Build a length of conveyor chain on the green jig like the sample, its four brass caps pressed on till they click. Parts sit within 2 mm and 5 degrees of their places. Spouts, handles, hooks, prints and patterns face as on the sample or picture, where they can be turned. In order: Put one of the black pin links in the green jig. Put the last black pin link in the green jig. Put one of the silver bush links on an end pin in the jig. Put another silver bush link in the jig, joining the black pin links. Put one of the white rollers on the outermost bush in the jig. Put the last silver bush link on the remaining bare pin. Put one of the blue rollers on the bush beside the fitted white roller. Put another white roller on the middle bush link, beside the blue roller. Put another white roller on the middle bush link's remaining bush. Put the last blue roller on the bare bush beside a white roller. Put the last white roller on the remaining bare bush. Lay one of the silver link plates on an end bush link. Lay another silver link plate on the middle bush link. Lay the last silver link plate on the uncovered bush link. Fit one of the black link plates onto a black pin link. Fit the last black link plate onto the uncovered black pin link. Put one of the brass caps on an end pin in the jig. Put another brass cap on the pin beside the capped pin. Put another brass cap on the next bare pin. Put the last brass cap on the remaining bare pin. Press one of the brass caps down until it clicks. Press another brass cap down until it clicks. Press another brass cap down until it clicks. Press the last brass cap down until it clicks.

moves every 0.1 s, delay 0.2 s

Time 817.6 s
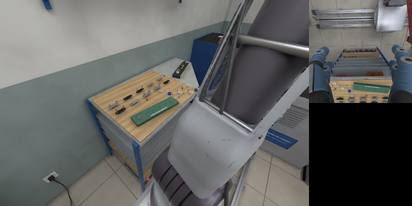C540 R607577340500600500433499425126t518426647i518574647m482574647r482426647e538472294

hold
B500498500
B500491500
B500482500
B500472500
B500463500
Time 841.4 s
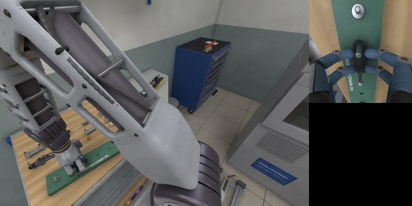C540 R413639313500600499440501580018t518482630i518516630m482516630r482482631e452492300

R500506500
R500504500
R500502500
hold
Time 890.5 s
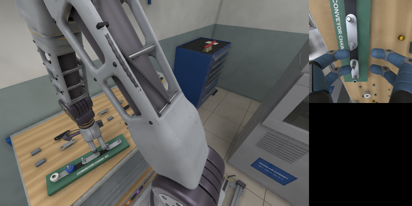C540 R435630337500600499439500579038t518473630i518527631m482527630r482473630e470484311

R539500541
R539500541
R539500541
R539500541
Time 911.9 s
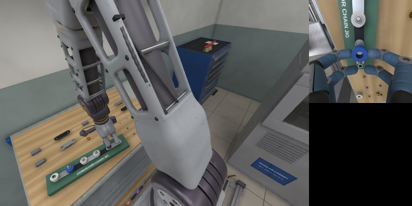C540 R444630337500600501439500579024t518479631i518519631m482515628r482487629e475482311

Rm500501501r500499501
Rt500502499i500496499m500502501r500498501
R501502500i500497499
R501505500
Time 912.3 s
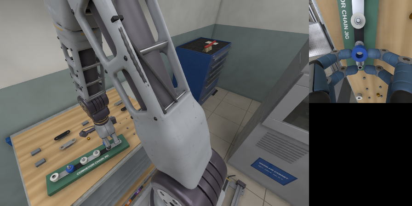C540 R444630337500600500439500579024t518479631i518519631m482515629r482487629e474482311

R501509500m500502500r500499500
R500511500
R500510500
R500508500i500496498m500499500
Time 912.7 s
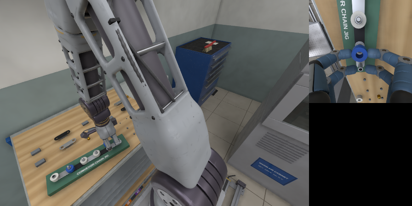C540 R444633337500600500439500579025t518478631i518519631m482517630r482485630e473483313

R500508500t500504499i500494498m500497500r500502500
R500509500m500497499r500503499
R500509500
R500508500r500501500
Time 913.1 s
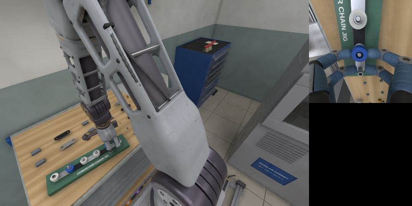C540 R444637337500600500439500579025t518478631i518519631m482516630r482485630e470486315

R500506500t500503498i500495498m500501500r500499500
R500504500t500502499i500496499r500498501
R500502500m500502501
Ri500497499r500498501
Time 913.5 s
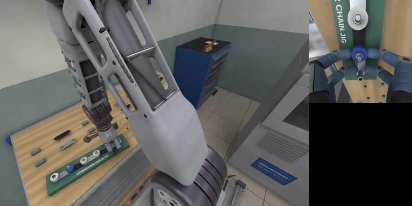C540 R444640337500600500439500579024t518479631i518519631m482515629r482487629e467488317

hold
Rt500502500m500501501
Rt500501500i500498499m500501500
Ri500499500m500500499
R500500500t500500499i500501500m500500499
Rt500499500
Ri500501500m500501501r500499500
R500499500t500498500i500501500m500502501r500498500
R500497500t500496500i500503500m500504501r500496500
R502493501t500494499i500506499m500508500r500491500
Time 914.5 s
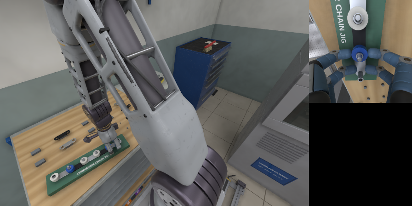C540 R444640337500600500439500579027t518477631i518521631m482517629r482485630e467488317

R506489504t500496499m500508500r500490500
R518487512t500499500i500504500
R529489521
R537493527
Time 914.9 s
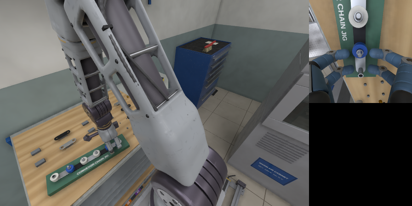C540 R445637338500600500439500579037t518472630i518525630m482523630r482477630e470486316

R540496529t500501500m500501501
R542498529
R542499530
R542500530
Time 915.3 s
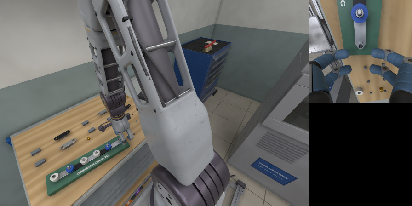C540 R462634349499600500439500579038t518473631i518527631m482526630r482473630e484483323

R542501530
R542503529500500499500
R541505529
R539508528
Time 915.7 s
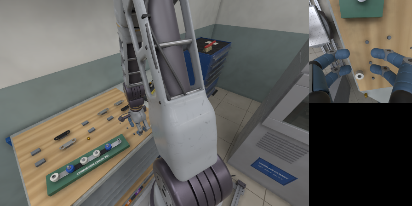C540 R480634362499600500439500579038t518473631i518527631m482527631r482473630e495484330

R536512526
R525515518
R514514510
R505509503
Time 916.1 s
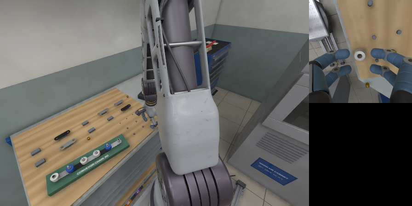C540 R494637372499600499439500579038t518473631i518527631m482527631r482473630e502487338

hold
hold
hold
R500507500
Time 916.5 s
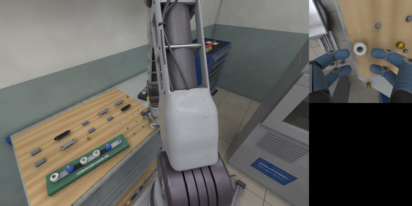C540 R498641375500600500439500579038t518473631i518527631m482527631r482473630e504490342

R500515501t500502500i500498500m500498500r500501501
R500516501t500505500i500495500m500495500r500505501
R500512500i500495500m500495500r500505500
R500507500i500495500m500495500r500505500
